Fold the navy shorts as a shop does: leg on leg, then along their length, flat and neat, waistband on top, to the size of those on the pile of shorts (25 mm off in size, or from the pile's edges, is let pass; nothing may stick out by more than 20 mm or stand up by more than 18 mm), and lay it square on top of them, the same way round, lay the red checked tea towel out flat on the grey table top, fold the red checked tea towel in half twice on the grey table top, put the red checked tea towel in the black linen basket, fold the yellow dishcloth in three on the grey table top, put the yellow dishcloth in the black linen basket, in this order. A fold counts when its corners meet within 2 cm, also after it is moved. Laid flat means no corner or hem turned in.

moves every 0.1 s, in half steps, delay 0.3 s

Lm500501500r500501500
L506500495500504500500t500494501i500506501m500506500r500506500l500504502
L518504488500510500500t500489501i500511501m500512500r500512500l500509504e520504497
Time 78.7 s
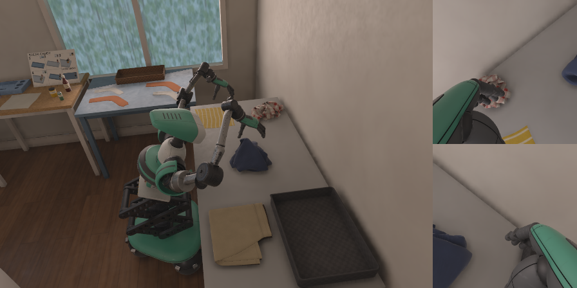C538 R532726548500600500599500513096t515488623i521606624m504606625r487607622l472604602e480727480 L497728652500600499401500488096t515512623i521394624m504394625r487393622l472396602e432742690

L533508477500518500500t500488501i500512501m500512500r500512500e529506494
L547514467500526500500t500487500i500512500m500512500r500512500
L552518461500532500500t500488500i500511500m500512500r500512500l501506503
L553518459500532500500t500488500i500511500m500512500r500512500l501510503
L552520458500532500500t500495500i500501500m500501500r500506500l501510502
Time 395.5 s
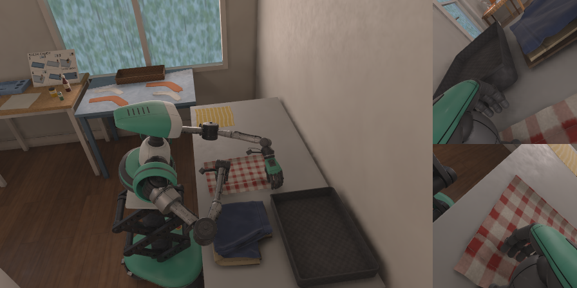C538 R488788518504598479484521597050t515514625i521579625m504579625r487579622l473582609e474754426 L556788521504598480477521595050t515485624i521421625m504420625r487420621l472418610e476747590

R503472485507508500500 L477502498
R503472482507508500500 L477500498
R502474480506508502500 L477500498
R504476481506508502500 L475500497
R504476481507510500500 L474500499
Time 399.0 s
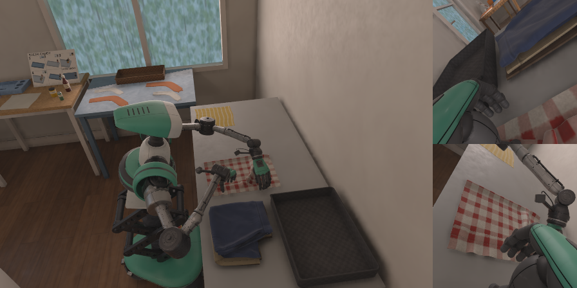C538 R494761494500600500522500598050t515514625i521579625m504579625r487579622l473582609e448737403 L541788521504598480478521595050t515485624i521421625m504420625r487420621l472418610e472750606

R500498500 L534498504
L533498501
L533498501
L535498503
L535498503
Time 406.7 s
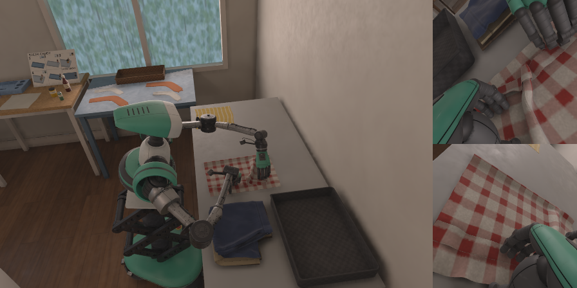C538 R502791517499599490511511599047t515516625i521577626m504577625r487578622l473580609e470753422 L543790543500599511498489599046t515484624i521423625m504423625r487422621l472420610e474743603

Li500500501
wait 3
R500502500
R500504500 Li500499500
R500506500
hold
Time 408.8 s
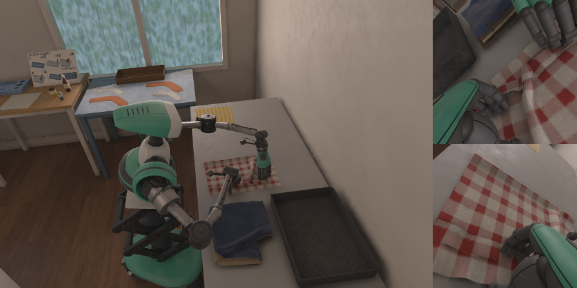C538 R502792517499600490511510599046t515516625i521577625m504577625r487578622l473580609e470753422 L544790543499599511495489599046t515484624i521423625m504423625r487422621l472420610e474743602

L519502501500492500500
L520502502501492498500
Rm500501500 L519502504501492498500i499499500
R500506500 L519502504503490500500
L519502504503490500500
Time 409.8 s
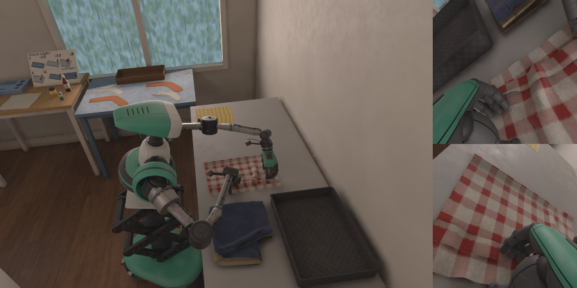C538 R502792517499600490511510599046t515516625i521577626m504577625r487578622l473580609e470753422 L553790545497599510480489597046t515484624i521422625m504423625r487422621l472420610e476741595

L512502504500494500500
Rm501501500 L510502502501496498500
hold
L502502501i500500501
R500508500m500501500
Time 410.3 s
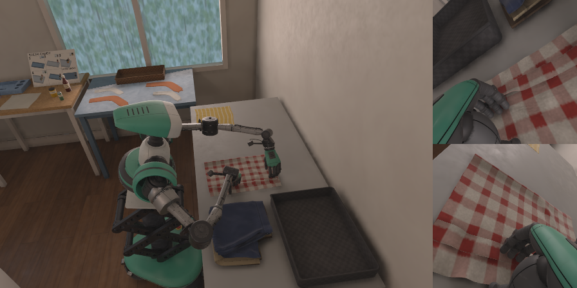C538 R502792517499600490511510599046t515516625i521577625m504577625r487578622l473580609e470753422 L557790546497599510474489596046t515484624i521422625m504423625r487422621l472420610e477740592

hold
R498504499 L500500500
R498492499 L502490501i500500499
R497476505i500501500r500498500l500498500 L501474506t500499500i500501499m500501500r500501500l501501500
R487458518500496500500t500505500i500497500m500499500r500494500l500494500 L499458512497500500500
R479450534503492500500t500501500i500498500m500498500r500499500l500499500 L498452523
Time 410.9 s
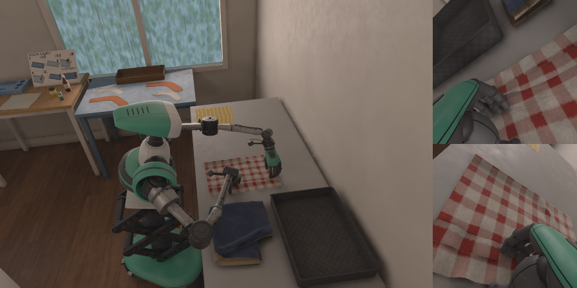C538 R502792517499600490511510599047t515516625i521577625m504578625r487578622l473580609e470753422 L557790545497599510474489596046t515484624i521423626m504423625r487422621l472420610e477740593

R470458545503492500500t500505499i500497500r500496500l500496500 L497460535496500499500
R466468555502492501500t500499500i500500499r500502500l500502500 L497472539496502499500
R466478559502492501500i500501500 L499480543496502499500
R465484563503492500500i500501500 L499484543
R463488562503494500500 L499488543496500499500
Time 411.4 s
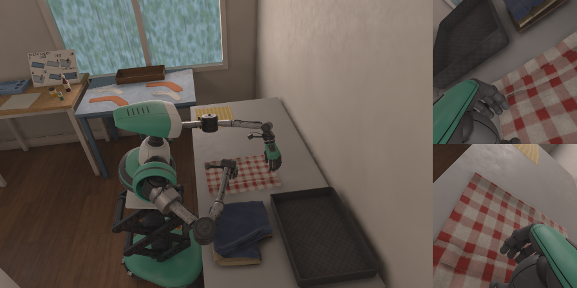C538 R498783523499600491507509599043t515519624i521576626m504577625r487575622l472577609e474752426 L557781550498600509474491596044t515483624i521424625m504424625r487423621l473421610e476737597

R463490562503494500500t500501500 L498490545496500499500r500501500l500501500
R463494562503492500500t500501500i500499500m500499500 L498494548496502499500t500495499i500502500m500501500
R463498562503492500500e525500554 L498498545t500499500i500501500
R465502563504492501500e521500554 L498504548497500500500t500496500i500502500l500501500
R465506563504492501500 L498508548496500499500t500501500i500500501
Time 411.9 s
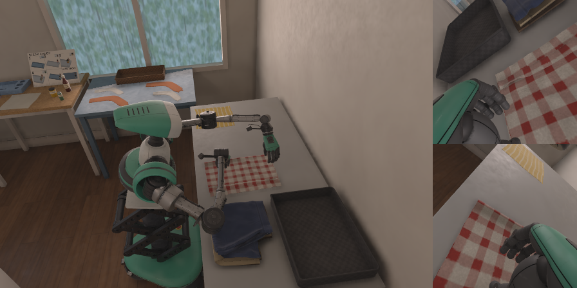C538 R487778541500600493500507600043t515518625i521576625m504576625r487576622l472578609e484754443 L556777563499600504475495597044t515483624i521424625m504424625r487423621l473421609e474737605

R463510562503492500500t500499500 L497510549496502499500t500501500
R465516561503494500500 L498514548
R467520560504494501500 L498516548497502500500i500500499
R468522559504494501500 L498520545e492500514
R474518548503494500500 L498518538498500499500
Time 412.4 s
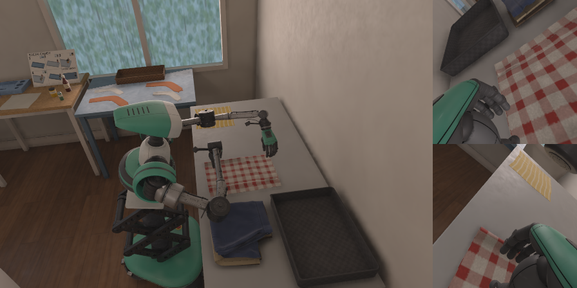C538 R478780558500600495492505600042t515519625i521576625m504575625r487576622l472578609e488755458 L556778576500600501476499597041t515481624i521425626m504425625r487424621l473422609e472739610

R481514533 L499512529498500499500
R491508516502498501500 L499506512
hold
R498500499
L500500500
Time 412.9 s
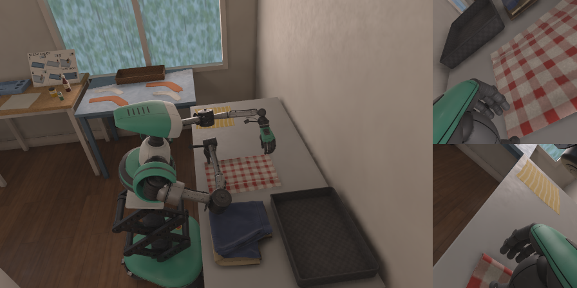C538 R471784570500600497488503599043t515518625i521576625m504575625r487576622l472578609e488757468 L555782585500600499477501597041t515481624i521425625m504425625r487424621l473422609e471739613

hold
L500502500
R498512499498498499500 L500512500496502499500
R498526499 L501524498494504498500
R497532500497498498500 L501532498492506497500
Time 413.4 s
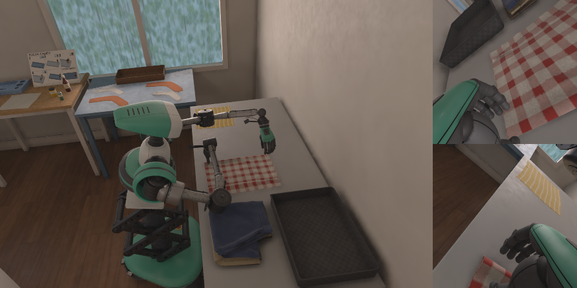C538 R471785571500600498488502599043t515518625i521576625m504575625r487576622l472578609e488758468 L555783585500600499477501597041t515481624i521425625m504425625r487424621l473422609e471739612

R497528500 L501530498492504497500
R497516500498498499500 L500518500496502499500
R498506499
hold
hold
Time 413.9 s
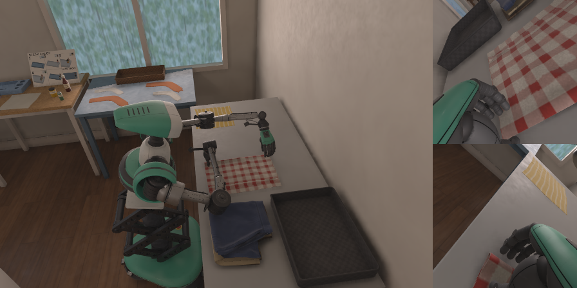C538 R470791571501600496486504599043t515518625i521576625m504575625r487576622l472578609e487760468 L556789585502600494480507598041t515481624i521425625m504425625r487424621l473422609e471742611

hold
R500502500 L500502500
R500504500 L500504500
R500506500 L500506500
R500506500 L500506500
R500506500 L498506499
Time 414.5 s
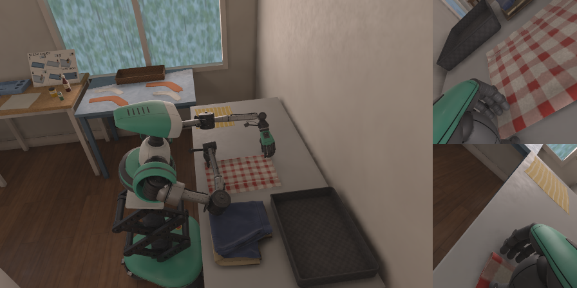C538 R470792571501600496485504599043t515518625i521576625m504575625r487576622l472578609e487760468 L556790585501600493480507598041t515481624i521425625m504425625r487424621l473422609e471743610

R500506500 L498506499
R498508499 L500508500
Rt500501500 L500510500
R501506498 L500508500
hold
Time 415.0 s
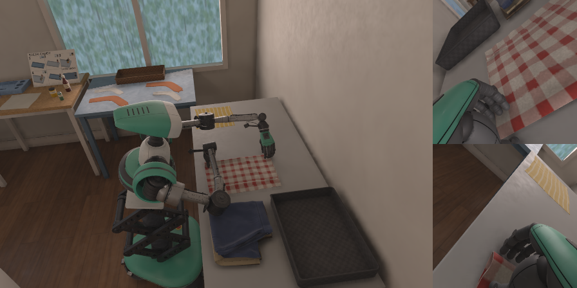C538 R470793571501600496485504599043t515518625i521575625m504575625r487576622l472578609e487761468 L556791585502600493480507598042t515482624i521425625m504425625r487424621l473422609e471743610

Rt500501500
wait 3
R500508500
Ri501500501 L500508500502500501500t501500501
Rt500502500
R501506498
L499508502500500500500t501499500
hold
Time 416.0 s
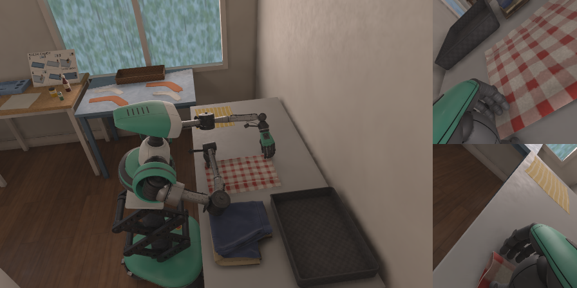C538 R470793571501600496486504599043t515518624i521575625m504575625r487576622l472578609e487761468 L556791585501600494480506598042t515482624i521425625m504425625r487424621l473422609e472743609

hold
L500508500
hold
Rt500500499
Lt502499500
R498508499i500501499
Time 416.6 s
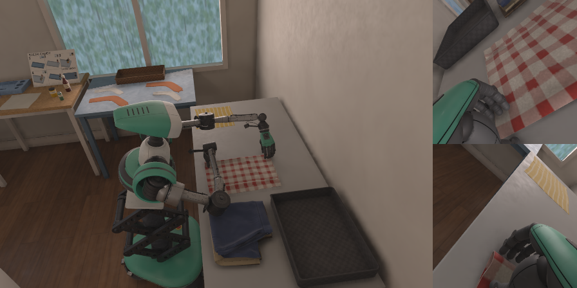C538 R470793571501600497486504599042t515519625i521575626m504575625r487576622l472578609e487761468 L556791585501600496480505598042t515482625i521425625m504425625r487424621l473422609e472743610

L500508500502500501500m499499500
hold
R500506497500500500500t500500501 L500508500502500501500m499499501
hold
R500508500i500500501 L499508502
R500508500 Li500500501
hold
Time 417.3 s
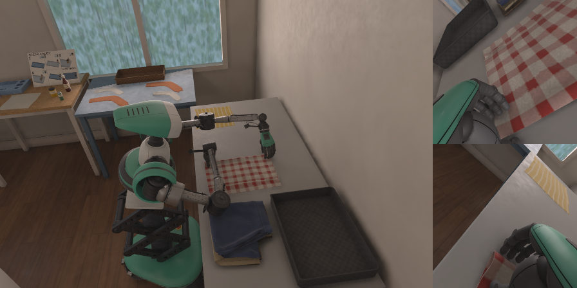C538 R470793571501600497486503599042t515519624i521576625m504575625r487576622l472578609e487761467 L556791585501600497481503598042t515482624i521425625m504425625r487424621l473422609e472743609

R501508498 Lt500499500m500498501
Rt501499500
Rt501502500i500499500r500495500l500495500 Lt500497500i500502500m501500501r500505500l500504500
Rt501509499i500495499m500498500r500493500l500493500 Lt500492499i500505499m501502500r500507500l500507500
Rt502516497i500491498m500496499 L500510503499500502500t500485497i500509498m500504499
Rt503526493i499486497m500493498 Lt501476493i500514497m500507498r500504500l500505500
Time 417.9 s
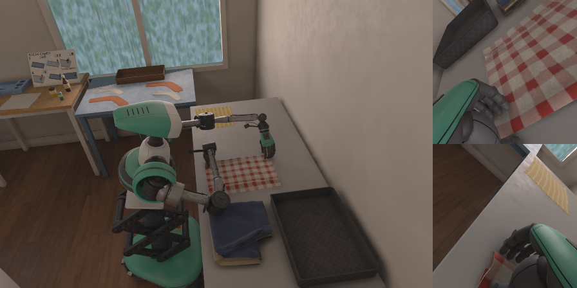C538 R470793571501600497486503599042t514519624i521575625m504575625r487575622l472577609e487761467 L556791585501600497480504598041t516481625i521425626m504425625r487425621l473423609e472743609

Rt502523493i499488497m500493498r500497500l500498500 Li500512498m500507499r500503500
Rt502519494i500489498m500493499r500496500l500496500 L500506503500500500500t502482493i500512497m500507499r500504500l500504500
Rt501512496i500491498m500494499r500495500l500495500 L499506502t501489496i500510497m500506499r500505500l500504500
R500506500502500501500t502512496i500490498m500495500r500496500l500495500 L499508502499500502500t501491498i500509498m500505500r500505500l500505500
Rt502514495i499489498m500495500r500495500l500496500 L498508503497500500500m500505500r500504500
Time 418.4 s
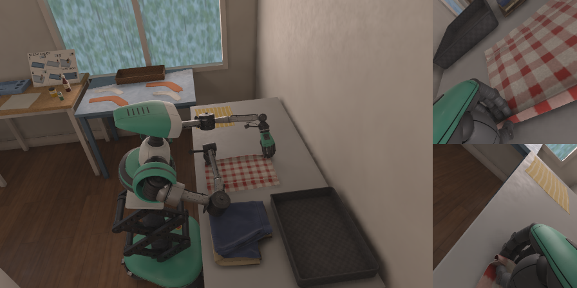C538 R470793571501600497486503599009t516541619i521563623m504567623r487568622l472570609e487761467 L556792584501600495481505598004t517456618i521439623m504434623r487433621l473431610e472743609

Rt503515494i499488497m500495499l500496500 Lt501490497i499511497m500505500r500504500l500504500
R500506497t503513495i500490497m500495499r500495500l500496500 Lt501488495i499512496m500505499r500504500l500504500
R501508498t503514494i500489497m500494499r500496500l500496500 L500510503499500502500i499513496m500505499l500504500
R501508498500500500500 Lt501487495i499514496m500505499r500503500
Rt503515493i499488496m500494498r500497499l500498500 L500510503498500499500m500506499l500502500
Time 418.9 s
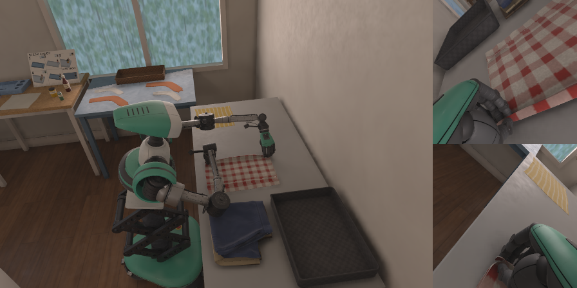C538 R470793571501600498486502599002t515544620i520559623m504562623r487562622l472563609e487762467 L556792585502600494481507598000t517454619i521439624m504439623r487439622l472437610e472743609

R500508497t503516493i499488496m500494498r500497499l500498500 Lt501486494i500515495r500502500l500502500
R500508497499500502500 Lt501485493m501507498r500502500l500502500
R501508498m500494498 Li500516494r500502500l500502500
Rt503517493i500487496r500498500l501499500 L500512503500500503500r500502500
Rt503517492 Lt501484493
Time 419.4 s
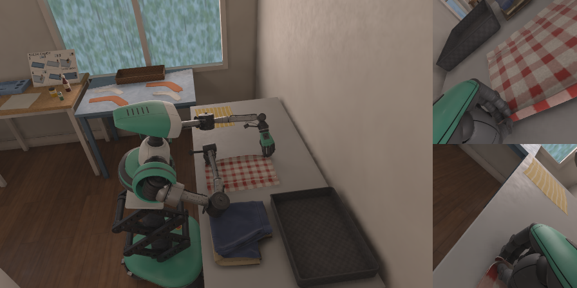C538 R470793571501600499486501599000t515544620i521559624m504560624r487558622l472559609e486762466 L556792585502600492481508598000t517455620i521440625m504440624r487443622l472441610e471744610

Ri499486495m500493497r500497500l500499500 L500510503i498516494
R498506499t503518492l500499500 Ll500501500
Li498517494m500507497r500501500
R501508498l500499500 Lt501484492
Rm501492497
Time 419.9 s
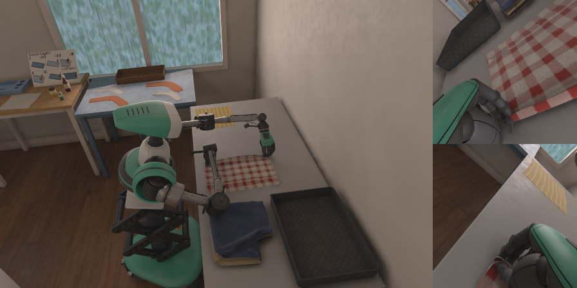C538 R470793571500600499486501599000t514544621i520558625m504560625r487556622l472558609e486762466 L556792585502600492481509598000t517454620i521439625m504441624r487445622l472443610e472743609

Lr500501500
Li500518493
Rt504519491i500485495r501498500
R501502498 L502506501500500500500
R502494497 L500498500498498499500t501483492
R501480491m500492497r500498499l500499500 L499484494496498499500
R502464487t503520491i499484494 L498468489493498500500m500507497l500501500
R503458482503500500500 L498458482491498499500
R502458480m500491497r500498500l500499500 L499458480492496497500
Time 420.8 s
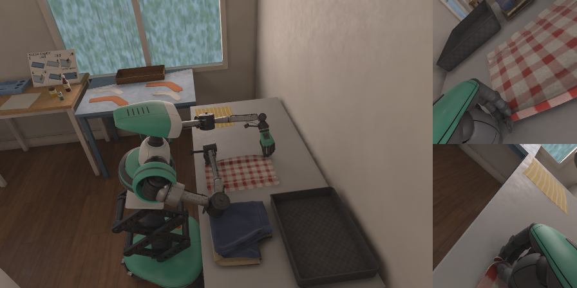C538 R470793570500600499486501599000t515544621i521558625m504560625r488555622l472557609e486762466 L556791584502600491480509598000t517454620i521440626m504441624r487446622l472444610e471744610

R503460478502500501500t503521490 L501462478492496497500
R505460476502500501500l500499500 L502464477491496499500
R502464472502500501500i498483493m501491496l500499500 L504464473491494499500r500501500
R502466470503500500500 L504464471491494499500
R504470471503500500500 L502470472491496499500
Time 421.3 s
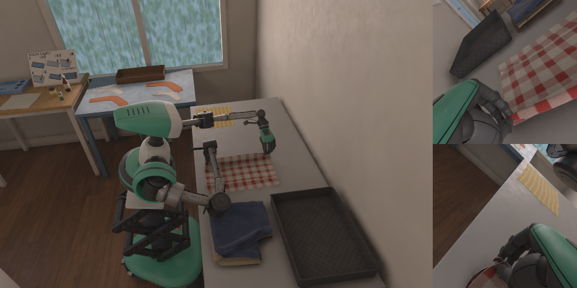C538 R471781565500600500486500599000t515544622i522558626m503559626r487554622l472555609e488757461 L556781579504599484478517596000t517454621i521440626m504441625r487446622l472445610e470743613

R502478477502500501500 L501478478494498498500
R500486486 L500488486
L499496494498500499500
R501498498
hold
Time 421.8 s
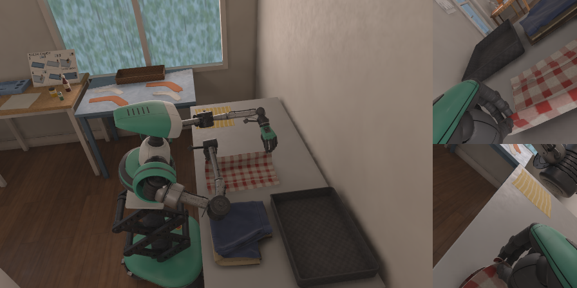C538 R472774558500600503486497599000t515544622i521558625m504559626r487553622l472554609e487755455 L557773572506597478475523594000t517454621i521440626m504441625r487447622l472445610e469742614

R500500500 L500500500
hold
hold
R501490491502500501500 L500490490497498500500
R502478480504500501500 L502478480496498499500
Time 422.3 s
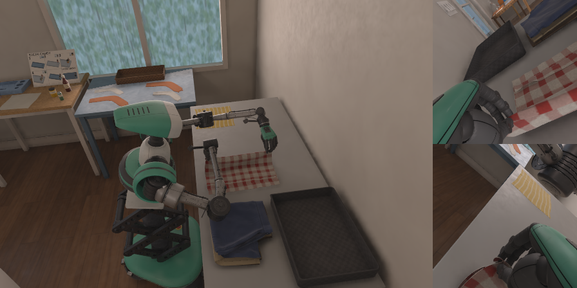C538 R472773558500600502486498599000t515544622i521558625m504559626r487553622l472554609e487755455 L557773572506597477475524594000t517454621i521440626m504441625r487447622l472445610e469743614

R503464465506500502500 L503464465494496498500
R504456456506500502500 L503454453492496497500e504486498
R505452452507498500500 L505450452491496496500
R505452452507498500500 L505452452491496496500
R505452452506500502500 L505452452490494498500
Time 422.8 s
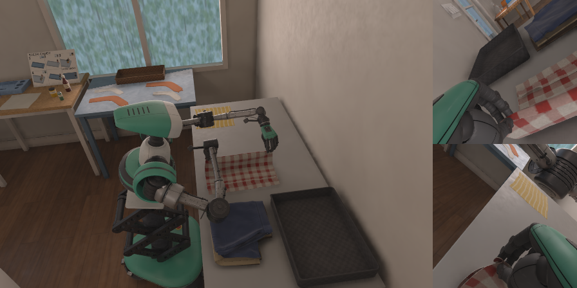C538 R473769554499600505486495599000t515544622i521558625m504559626r487553622l472554609e487755451 L558768568507596474473527593000t517454621i521440626m504441625r487447622l472445610e470742613

R506452450506500502500e482482453 L505452452490494498500
R506452450506500502500 L503452451490494498500
R504452449509500501500 L504452449491494496500
R504454449509500501500 L504454449491496496500
R505454447508502503500 L506454450491496496500
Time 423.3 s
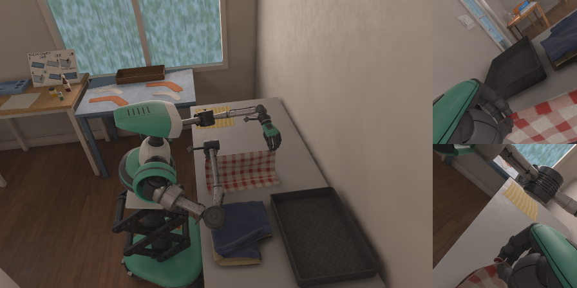C538 R475755540498599513486487598000t515544622i521558626m504559626r487553622l472554609e482750436 L559754554511593466470536588000t517454621i521440626m504441625r487447622l472445610e472738611

R505454447506500502500 L506454450489494495500
R504454449507500500500 L504456449488494496500
R506456450509502501500 L503456451488494496500
R504456449509502501500 L504454449489494495500e506484485
R505454447509500501500 L504452449489494495500
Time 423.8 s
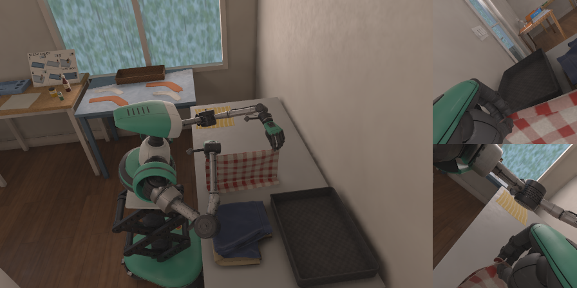C538 R476744528497598519486480597000t515544622i521558626m504559626r487553622l472554609e476748427 L561743541516590459467544584000t517454621i521440626m504441625r487447622l472445610e473736607

R506452450508500503500 L503452451489494495500
R505450452509502501500 L503454453489494495500
R505452455509502501500 L504452456489494495500
R502462462509502501500 L504460463492496497500
R502472472506502502500 L501470474495496497500
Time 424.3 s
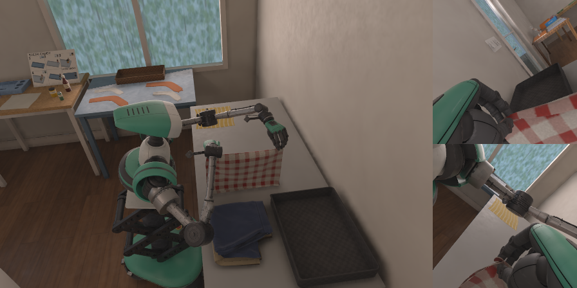C538 R478730513496596529488471595000t515544622i521558626m504559626r487553622l472554609e467746417 L563729526522584451465554576000t517454621i521440626m504442625r487447622l472445610e476732601

R502484487e491492489 L502484487
Re496494495
R499498502500500500500
Rr500498499
L497500500
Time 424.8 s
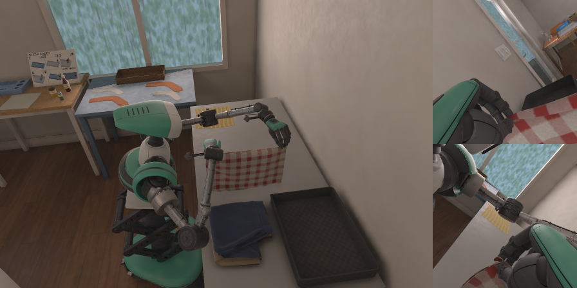C538 R479723506496594534490466593000t515544622i521558626m504559626r487554622l472554609e464744413 L564722519526581448464559572000t517454621i521440626m504442625r487447622l472445610e477730597

R500500500
hold
R500500500
R500500500
hold
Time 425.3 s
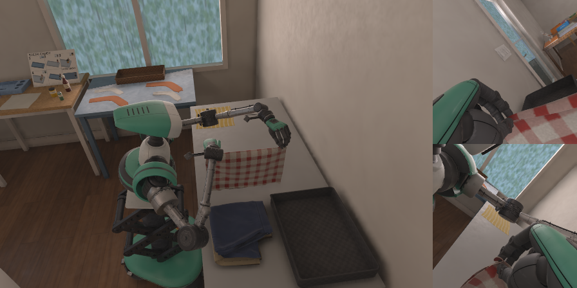C538 R479722506496594534490466593000t515544622i521558626m504559626r487553622l472554609e464744413 L564721519526581447464559572000t517454621i521440626m504442625r487447622l472445610e476730598

hold
hold
hold
hold
hold
